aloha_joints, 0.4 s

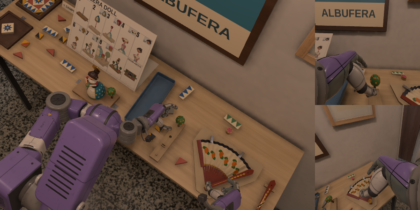R joints 150 97 -73 128 -96 80 -88, 438 -351 312, 50 50 -71, 71 -71 0, 35, tips 15 12 125, 15 81 126, 6 44 74, -10 40 66. L joints 107 26 -83 108 7 -69 118, 624 -62 111, 50 -53 -68, -86 -30 -40, 49, tips 15 -2 124, 15 -90 125, 7 -43 74, -10 -40 66. Torso joints 343. Base. Camera 65 -292 1383, 40 22 -89, 58 -81 6
[1.859, 0.446, -1.457, 1.890, 0.121, -1.212, 2.066, 0.51, 0.015, -0.002, 0.124, 0.015, -0.090, 0.125, 0.007, -0.043, 0.074, -0.010, -0.040, 0.066, 2.615, 1.686, -1.277, 2.226, -1.669, 1.400, -1.533, 0.37, 0.015, 0.012, 0.125, 0.015, 0.081, 0.126, 0.006, 0.044, 0.074, -0.010, 0.040, 0.066, 0.343, 0.000, 0.000, 0.000]

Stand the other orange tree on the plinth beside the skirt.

[1.842, 0.417, -1.462, 1.840, 0.098, -1.188, 2.069, 0.41, 0.015, -0.010, 0.124, 0.015, -0.083, 0.125, 0.007, -0.043, 0.073, -0.010, -0.040, 0.065, 2.614, 1.686, -1.277, 2.226, -1.669, 1.400, -1.533, 0.37, 0.015, 0.012, 0.125, 0.015, 0.081, 0.126, 0.006, 0.044, 0.074, -0.010, 0.040, 0.066, 0.343, 0.000, 0.000, 0.000]
